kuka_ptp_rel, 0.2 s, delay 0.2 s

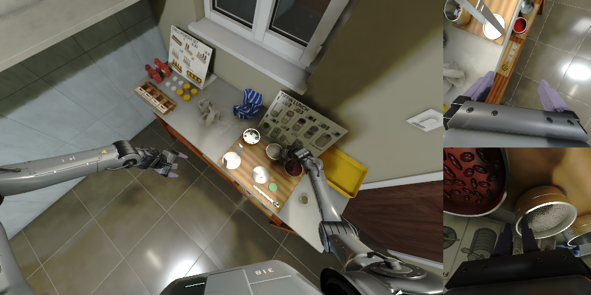R joints -1 23 8 74 -28 -43 31, 484 -454 66, 45 -7 -89, 15 99 0, 22. L joints 94 42 -136 104 -26 5 -161, 443 170 228, 4 -40 -91, -77 57 -28, 94. Torso joints 645. Base. Camera 216 -9 953, 37 -6 -93, -15 -99 0

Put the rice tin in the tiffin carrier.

R: PTP_REL {A1 0.09, A2 -0.04, A3 -0.11, A4 -0.13, A5 0.13, A6 0.05, A7 -0.07}
